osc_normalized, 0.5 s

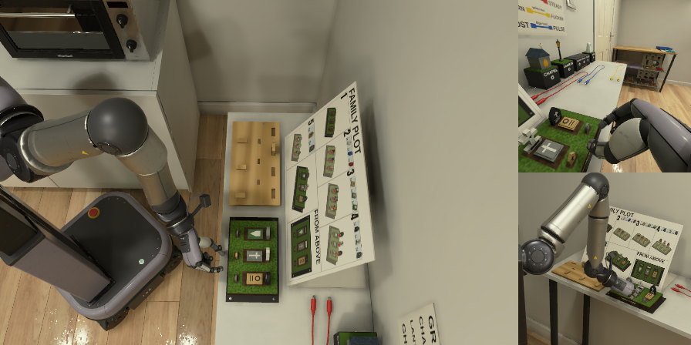R 193 -524 71, 42 -55 -72, -81 -58 -3, 12, tips 13 22 104, 13 57 106, 5 36 61, -8 34 55. Base. Camera 65 -764 1065, 32 30 -90, 68 -74 0

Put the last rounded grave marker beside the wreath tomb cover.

[0.020, 0.085, 0.055, 0.000, 0.000, 0.000, 0.71, 0.000, 0.000, 0.000, 0.000, 0.000, 0.000, 0.000, 0.000, 0.000, 0.000, 0.000, 0.000, 0.000, 0.000, 0.000]
